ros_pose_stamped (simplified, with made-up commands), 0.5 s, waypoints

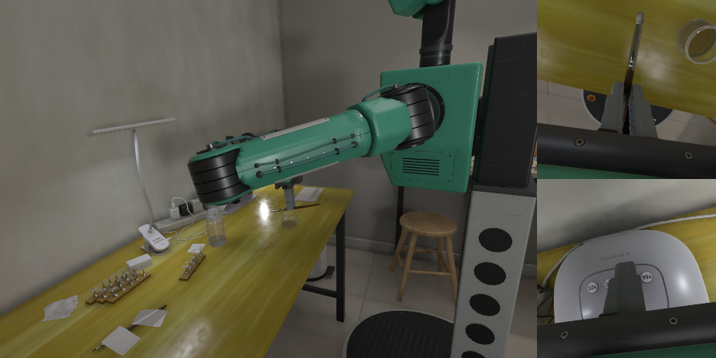R 867 12 885, 70 5 -71, 7 -100 1, 0. L 403 194 881, -6 -1 -100, 24 -97 0, 7. Base. Camera -62 921 1234, 57 -77 -29, -81 -58 -7
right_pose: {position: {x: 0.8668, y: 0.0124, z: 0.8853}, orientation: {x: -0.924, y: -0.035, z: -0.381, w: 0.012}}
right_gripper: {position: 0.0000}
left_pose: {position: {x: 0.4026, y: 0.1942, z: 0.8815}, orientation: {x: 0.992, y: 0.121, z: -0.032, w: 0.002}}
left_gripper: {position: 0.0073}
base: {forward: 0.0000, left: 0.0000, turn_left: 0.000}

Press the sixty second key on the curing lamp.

right_pose: {position: {x: 0.8692, y: 0.0148, z: 0.8687}, orientation: {x: -0.924, y: -0.035, z: -0.382, w: 0.011}}
left_pose: {position: {x: 0.4028, y: 0.1944, z: 0.8813}, orientation: {x: 0.992, y: 0.121, z: -0.033, w: 0.002}}
left_gripper: {position: 0.0000}
base: {forward: 0.0000, left: -0.0001, turn_left: 0.000}
